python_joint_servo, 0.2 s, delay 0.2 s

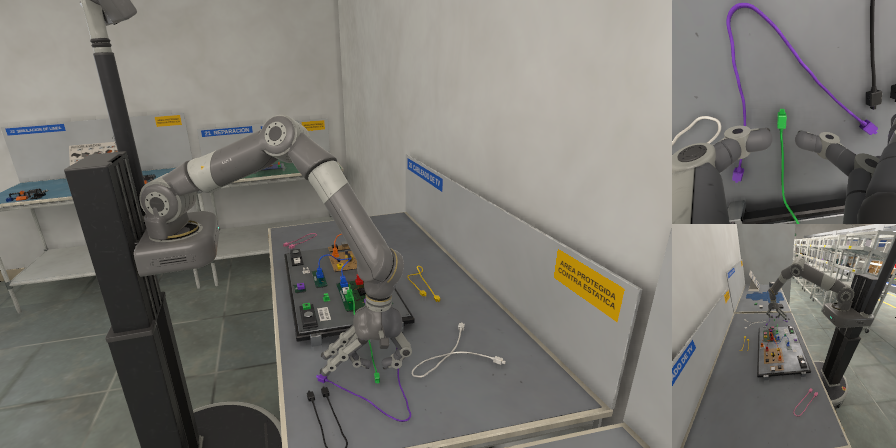R joints 20 62 -30 83 20 56 116, 531 -396 40, -6 2 -100, -98 21 6, 25, tips 0 -26 158, 30 125 157, 0 23 160, -30 123 158. Torso joints 882. Base. Camera 302 -1188 739, 18 92 -36, 98 -21 -6
arm.servo_j([0.348, 1.084, -0.520, 1.440, 0.343, 0.977, 2.022])
arm.gripper.move(0.025)
arm.move_thumb(0.000, -0.026, 0.158)
arm.move_index(0.030, 0.125, 0.157)
arm.move_middle(0.000, 0.023, 0.160)
arm.move_ring(-0.030, 0.123, 0.158)
torso.move(0.882)
base.move(0.000, 0.000, 0.000)

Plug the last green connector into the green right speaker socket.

arm.servo_j([0.357, 1.142, -0.507, 1.406, 0.373, 0.949, 2.035])
arm.move_thumb(0.000, -0.025, 0.157)
arm.move_index(0.030, 0.124, 0.157)
arm.move_ring(-0.030, 0.125, 0.157)
